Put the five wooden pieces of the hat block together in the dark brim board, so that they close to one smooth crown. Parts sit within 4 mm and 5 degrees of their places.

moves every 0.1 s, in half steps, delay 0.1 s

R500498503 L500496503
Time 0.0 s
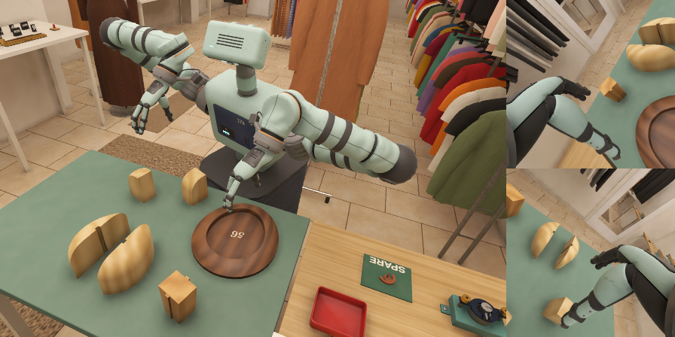C536 R444606436500600500436500423080t513490603i518589604m503590605e402568503 L506613379500600500564500577081t513510603i518411604m503410605e590596395

R501492504 L501490504
R502478506e507474512 L502478506498500501500e501482502
R501462507498500501500e515452521 L502464506e504464505
R504450507e516444523 L504450507e498458501
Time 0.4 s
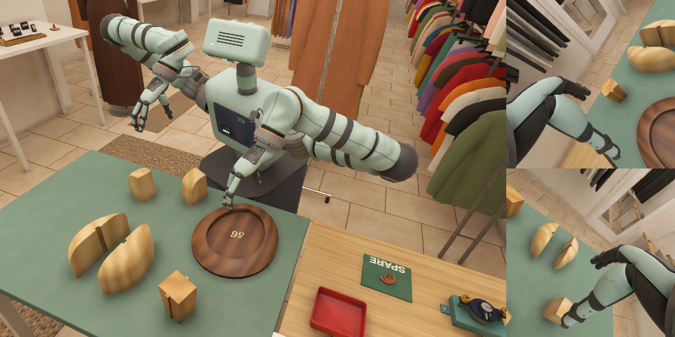C536 R444603436500600500436500423080t513490603i518589604m503590605e403565504 L506610379500600500564500577081t513510603i518411604m503410605e591595395

R504446507e515448518 L504444507e492462496
R500452503e513452515 L500450503e495462497
R497462500e509458511 L497460500e497464500
R497464500e508460509 L497462500e498464501
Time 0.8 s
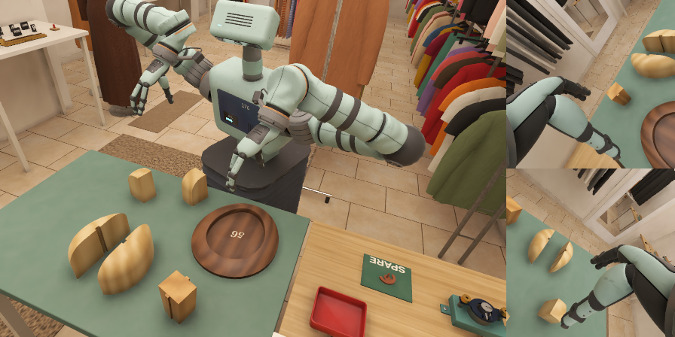C536 R445593437499600500436499423080t513490603i518589604m503590605e407553509 L507600380499600500564501577081t513510603i518411604m503410605e591585396

R498462501e509458511 L497462503e498462501
R498462504e508460509 L498462504e500462503
R499462506e506460508 L501462504e498464501
R500460503e509458508 L500460503e498462501
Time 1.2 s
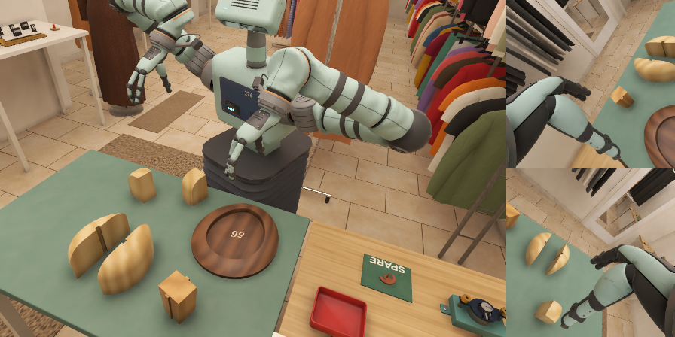C536 R445584437499600500436499423080t513490603i518589604m503590605e409543511 L506591379499600500564501577081t513510603i518411604m503410605e591576397

R497462500e509458508 L498462501e497460503
R497472500e507462505 L497470500e500462503
R497484500e503472500 L497484500e501472502
Re500490500 L498496501502500499500e500488500
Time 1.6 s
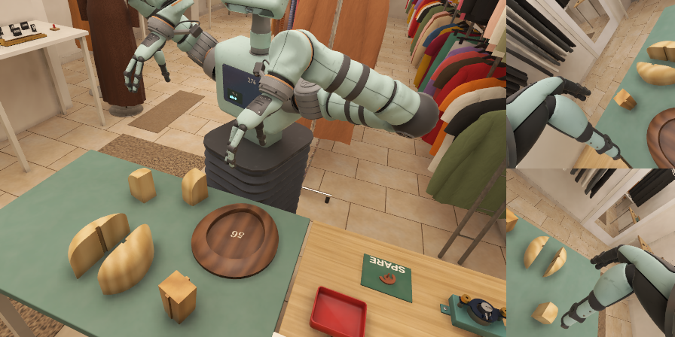C536 R444577437499600500436499423080t513490603i518589604m503590605e411534513 L506584379499600500564501577081t513510603i518411604m503410605e591567398

hold
hold
R500494503
hold
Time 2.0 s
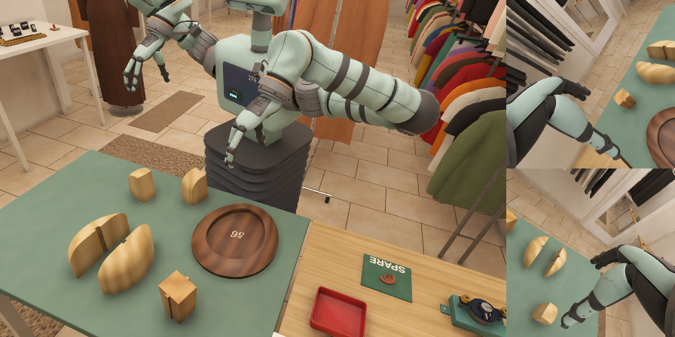C536 R444578436500600500436500423080t513490603i518589604m503590605e411532513 L506585379500600501564499577081t513510603i518411604m503410605e591566398

B500500502
B499500510
B497500521
B496500531
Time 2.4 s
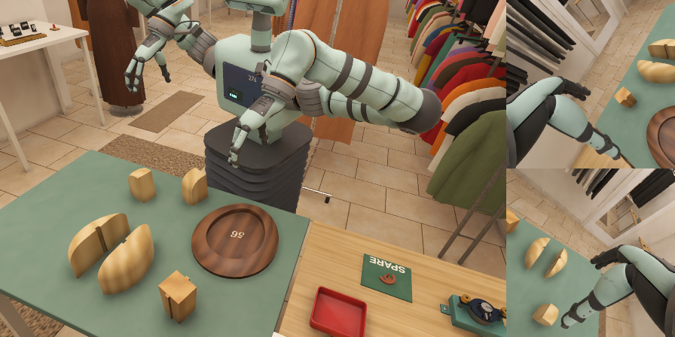C536 R446578435500600500438500422080t513490603i518589604m503590605e411532511 L508585379500600501562499578081t513510603i518411604m503410605e592566399

R502496506500500500500 B495500540
B494501550
B493501558
B492500564
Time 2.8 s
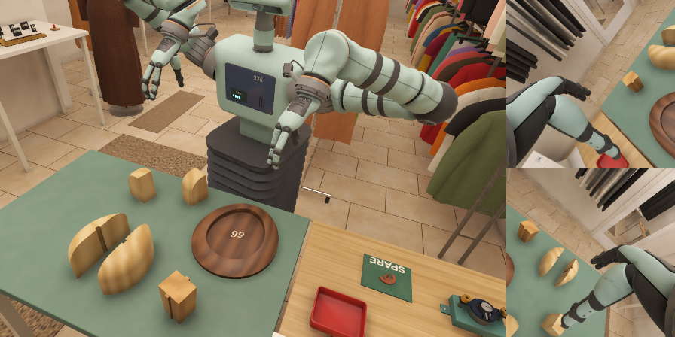C536 R458578428500600500449500414080t513490603i518589604m503590605e413532500 L528584381500600501551500586081t513510603i518411604m503410605e607566411

B492500569
B492500574
B491500576
B490500577
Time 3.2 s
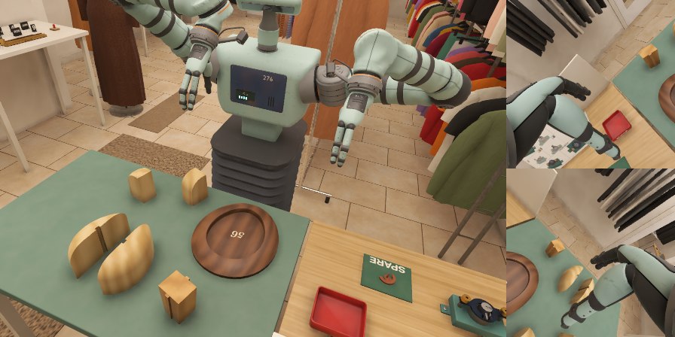C536 R476578421500600500466500406080t513490603i518589604m503590605e419532481 L554585388500600501534500594081t513510603i518411604m503410605e627566435

B491500576
B491500574
B491501570
L497496503499500498500 B492501565
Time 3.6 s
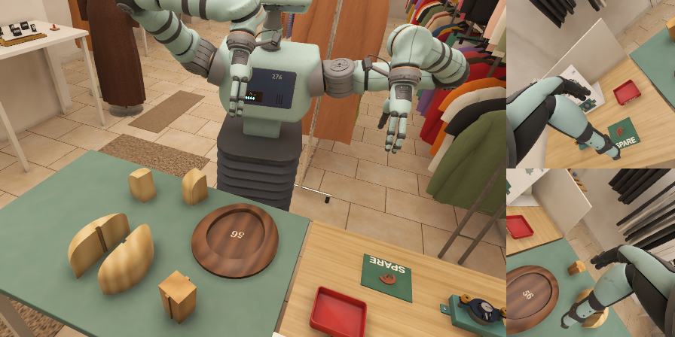C536 R503578418500600500492500400080t513490603i518589604m503590605e430532463 L587585406500600500508500600081t513510603i518411604m503410605e644566467

L497496503 B493500560
B494500552
B495500543
B496500533
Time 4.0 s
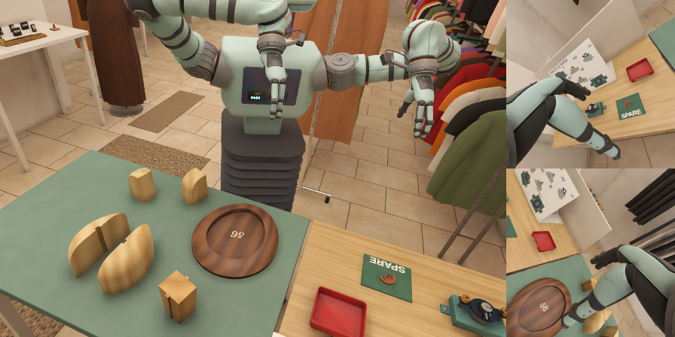C536 R522578419500600500510500401080t513490603i518589604m503590605e443532450 L606584423500600500490500599081t513510603i518411604m503410605e651566494

B497500523
B499500513
hold
hold
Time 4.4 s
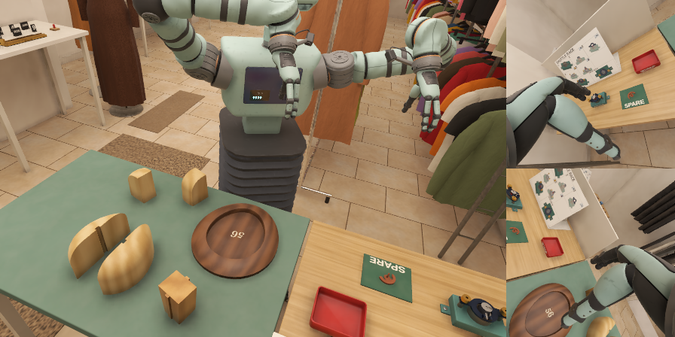C536 R528577420500600500516500401080t513490603i518589604m503590605e448532445 L612584429500600500484500599081t513510603i518411604m503410605e653566505

hold
hold
hold
R488508507500512500500
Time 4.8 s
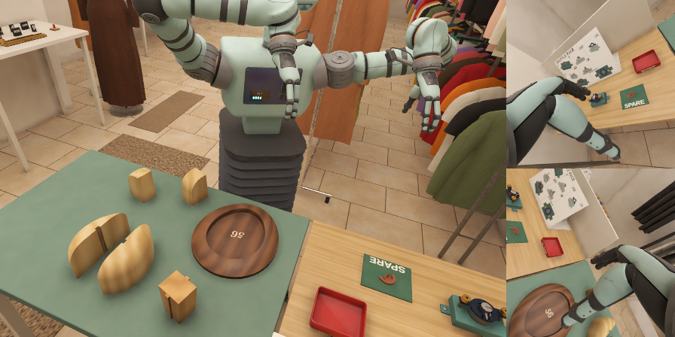C536 R527578420500600500516500401080t513490603i518589604m503590605e448532445 L611584429500600500484500599081t513510603i518411604m503410605e653566506

R475520511500524500500
R462536516500540500500
R451548520500554500500
R445554522500560500500
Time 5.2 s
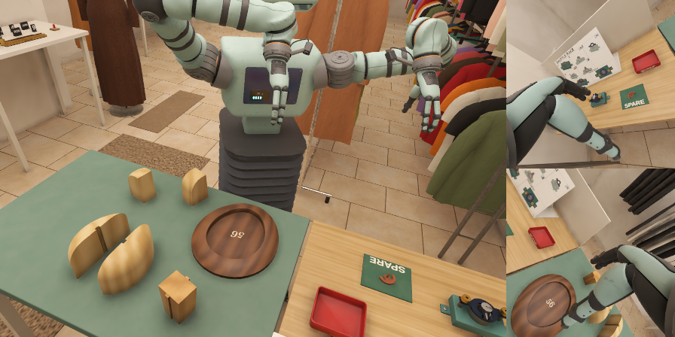C536 R521584422500600500492500400080t513490603i518589604m503590605e448532446 L611584429500600500484500599081t513510603i518411604m503410605e653566505

R445554525500562500500
R447554524501560502500
R444556523501560502500
R444556523501562502500
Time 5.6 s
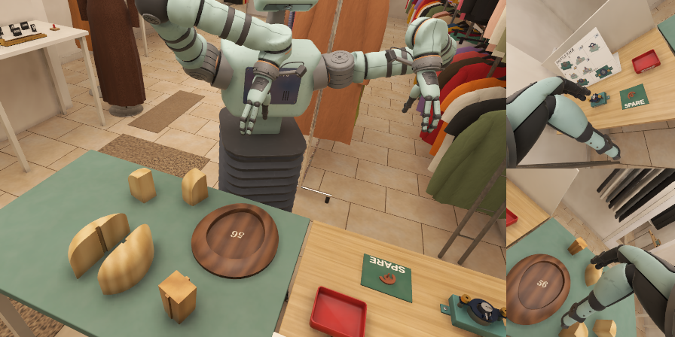C536 R510597427500600500448500414080t513490603i518589604m503590605e450533445 L611584429500600500484500599081t513510603i518411604m503410605e653566505

R445556522501562502500
R445556522501562502500
R445554525500560500500
R445554525500560500500
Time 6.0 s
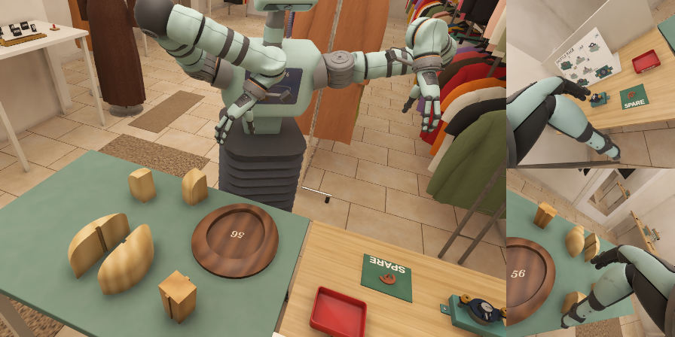C536 R498610432500600500414500448080t513490603i518589604m503590605e450539440 L611584429500600500484500599081t513510603i518411604m503410605e653566505

R444554523500562500500
R445554522501560502500e465566474
R447554524501560502500
R447556524500560500500
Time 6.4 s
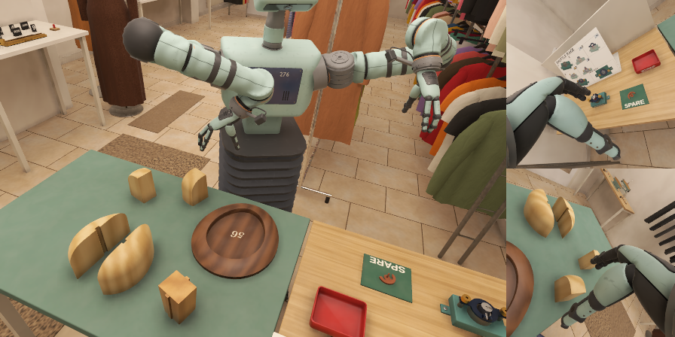C536 R486623437500600500400500493080t513490603i518589604m503590605e444551434 L611584429500600500484500599081t513510603i518411604m503410605e653566506

R445556522500560500500
R445558522500560500500
R447558524498560501500
R451556523498556501500
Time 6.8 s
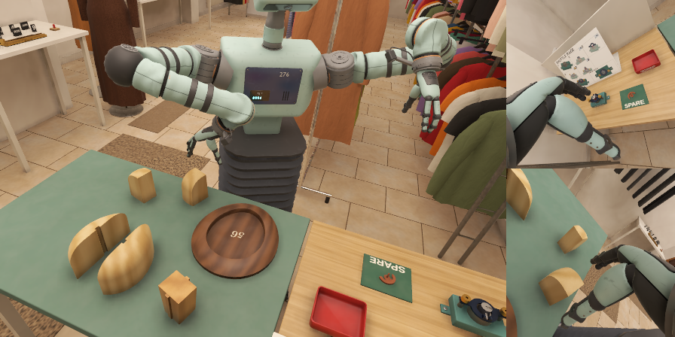C536 R474636441500600500408500539080t513490603i518589604m503590605e432566433 L611584429500600500484500599081t513510603i518411604m503410605e653566506

R459550519500546500500
R473536512500530500500
R487520506500514500500
R495508504500506500500
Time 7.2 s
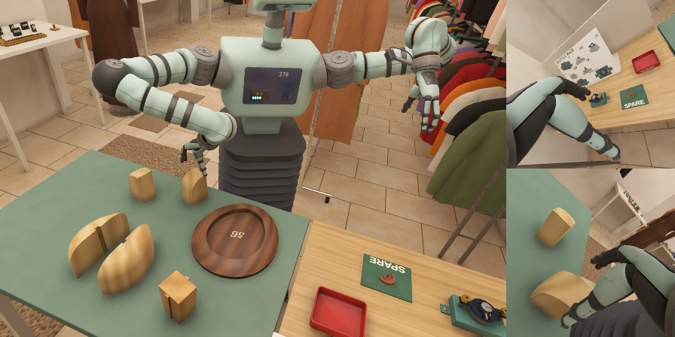C536 R467646444500600500424500565080t513490603i518589604m503590605e421577438 L611584429500600500484500599081t513510603i518411604m503410605e653566506

hold
hold
hold
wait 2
R500496503
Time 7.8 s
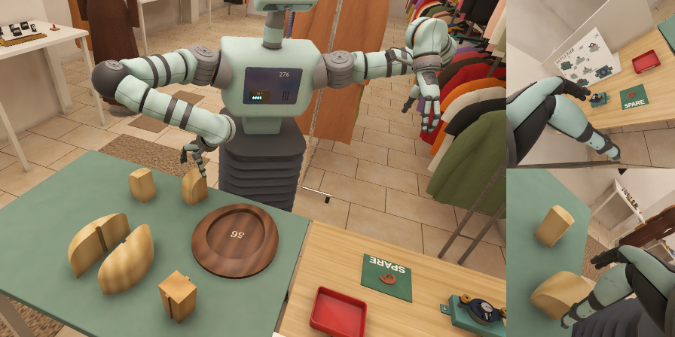C536 R466647444500600500425499566080t513490603i518589604m503590605e420578438 L611584429500600500484500599081t513510603i518411604m503410605e653566505

R500494503
hold
hold
hold
R498518501t500505501i500495501m500495500
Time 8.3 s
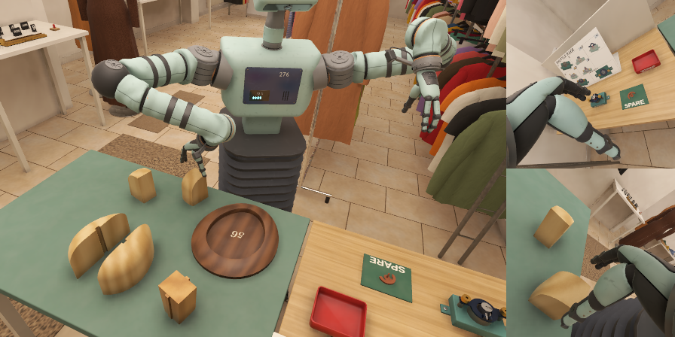C536 R467647445500600500425499566080t513490603i518589604m503590605e420577438 L611584429500600500484500599081t513510603i518411604m503410605e653566505

R499540498
R499550498499498498500t500504501i500495501m500495500
R500550500t500506500i500495500m500495500
R498540501i500495500m500495500
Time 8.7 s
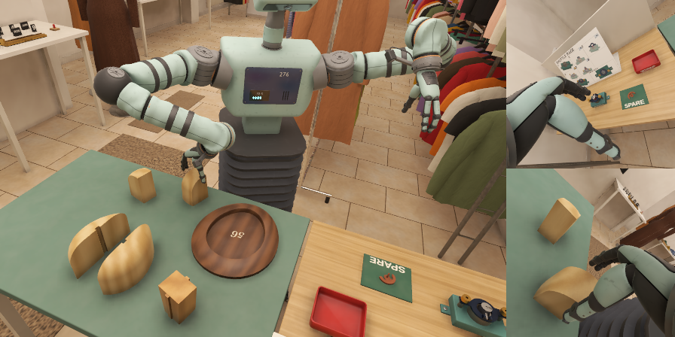C536 R467655444500600500424500565078t513494604i518584605m503585605e421582437 L611584429500600500484500599081t513510603i518411604m503410605e653566505

R498526504t500505500i500496500m500495500
R500512503t500505500i500496500m500495500
Rt500506500i500496500m500495500
Ri500496500m500495500
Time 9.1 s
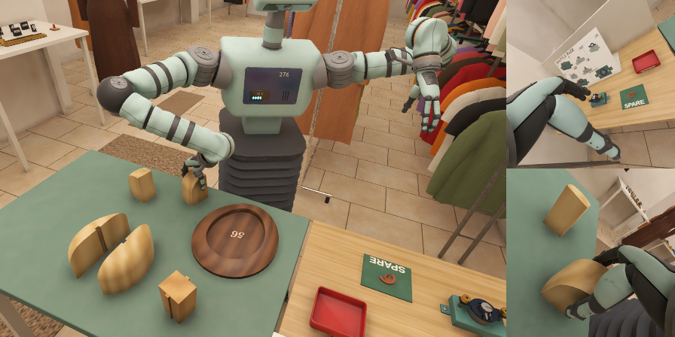C536 R467661444500600500424500565067t513499604i518579605m504580605e422587436 L611584429500600500484500599081t513510603i518411604m503410605e653566506

Rt500505500i500496500m500495500
Rt500505500i500496500m500495500
Rt500505500i500496500m500495500
Rt500505500i500496500m500495500
